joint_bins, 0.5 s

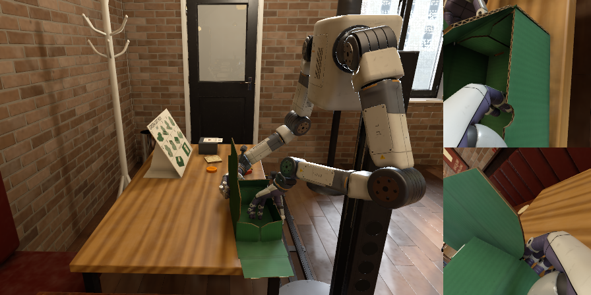R joints 2 18 -23 61 118 -61 -42, 378 -57 870, -36 91 -23, 93 38 4, 67, tips 14 7 125, 21 89 126, 4 88 125, -13 86 122, -27 86 110. L joints -11 27 -52 110 -12 -59 11, 270 86 828, 5 31 -95, -70 69 19, 90, tips 17 8 123, 20 -89 127, 4 -106 125, -12 -106 122, -29 -104 102. Torso joints 906. Base. Camera 417 995 1413, 2 -94 -33, -100 -2 0

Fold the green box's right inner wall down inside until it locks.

83 121 152 172 135 192 133 161 128 123 128 128 130 128 128 128 128 128 129 128 128 127 128 129 128 128 127 129 128 128 255 128 128 128 128 126 127 128 128 128 128 128 128 128 128 128 128 128 128 128
